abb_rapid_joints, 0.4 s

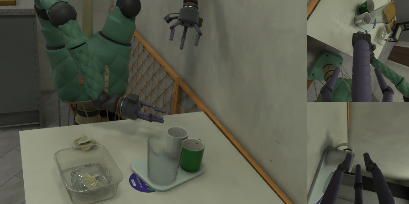R joints -7 49 55 64 129 61 -139, 590 166 114, 56 83 -8, -58 46 68, 32. L joints 28 -8 4 131 33 31 7, 419 301 333, 51 -33 -79, 75 -28 60, 102. Torso joints 231. Camera 1793 -345 867, -82 32 -47, 33 94 8
T_ROB_R: MoveAbsJ [-6.6,49.1,55.1,63.6,129.1,61.0,-139.1], vmax, fine, tool0;
T_ROB_R: g_MoveTo 32.5;
T_ROB_L: MoveAbsJ [28.3,-8.3,4.0,131.3,33.4,30.6,7.4], vmax, fine, tool0;
T_ROB_L: g_MoveTo 101.8;
Set_torso [230.9];

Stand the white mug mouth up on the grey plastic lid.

T_ROB_R: MoveAbsJ [-9.9,33.9,54.9,75.3,130.3,50.7,-136.0], vmax, fine, tool0;
T_ROB_R: g_MoveTo 76.3;
T_ROB_L: MoveAbsJ [28.2,-8.2,4.0,131.2,33.3,30.5,7.5], vmax, fine, tool0;
